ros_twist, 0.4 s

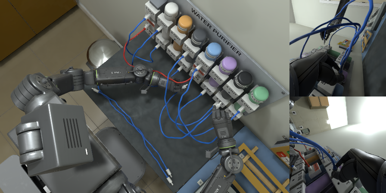R 521 -203 312, 63 63 -46, 1 59 81, 4, tips 13 27 104, 13 50 106, 5 38 52, -8 36 47, -18 35 43. L 538 -33 131, 63 -51 -58, -1 74 -67, 4, tips 14 -27 104, 14 -50 105, 5 -38 52, -9 -36 47, -18 -35 43. Base. Camera 183 -177 1286, 17 19 -97, 74 -67 0

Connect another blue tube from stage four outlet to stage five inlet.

right_twist: {linear: {x: 0.067, y: 0.010, z: -0.004}, angular: {x: 0.01, y: -0.01, z: 0.02}}
right_gripper: {position: 0.000}
right_thumb: {thumb_x: 0.000, thumb_y: 0.000, thumb_z: 0.000}
right_index: {index_x: 0.000, index_y: 0.000, index_z: 0.000}
right_middle: {middle_x: 0.000, middle_y: 0.000, middle_z: 0.000}
right_ring: {ring_x: 0.000, ring_y: 0.000, ring_z: 0.000}
right_little: {little_x: 0.000, little_y: 0.000, little_z: 0.000}
left_twist: {linear: {x: 0.040, y: -0.008, z: 0.027}, angular: {x: -0.01, y: 0.01, z: -0.03}}
left_gripper: {position: 0.000}
left_thumb: {thumb_x: 0.000, thumb_y: 0.000, thumb_z: 0.000}
left_index: {index_x: 0.000, index_y: 0.000, index_z: 0.000}
left_middle: {middle_x: 0.000, middle_y: 0.000, middle_z: 0.000}
left_ring: {ring_x: 0.000, ring_y: 0.000, ring_z: 0.000}
left_little: {little_x: 0.000, little_y: 0.000, little_z: 0.000}
cmd_vel: {linear: {x: 0.000, y: 0.000}, angular: {z: 0.000}}
